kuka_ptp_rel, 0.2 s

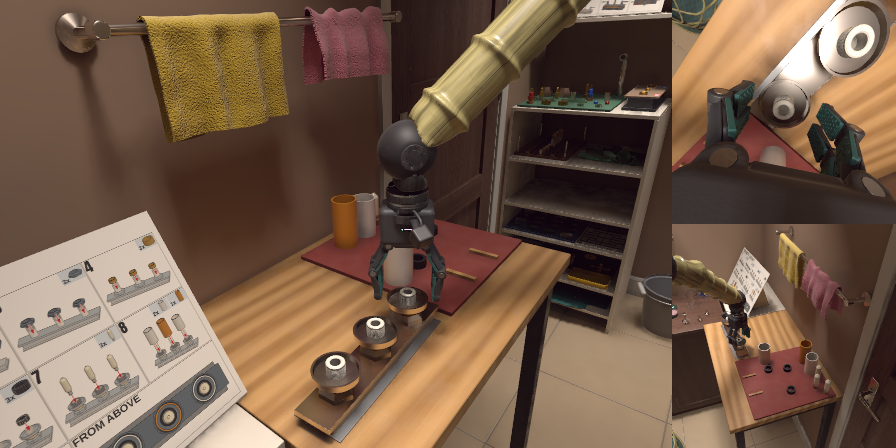R joints 146 3 26 106 -23 -46 104, 693 -20 916, 0 0 -100, 92 39 0, 80. Torso joints 499. Camera 444 556 1315, 50 -76 -41, -85 -53 -6

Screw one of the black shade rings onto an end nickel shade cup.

PTP_REL {A1 0.72, A2 2.94, A3 0.88, A4 -1.84, A5 -1.84, A6 -4.18, A7 -5.54}
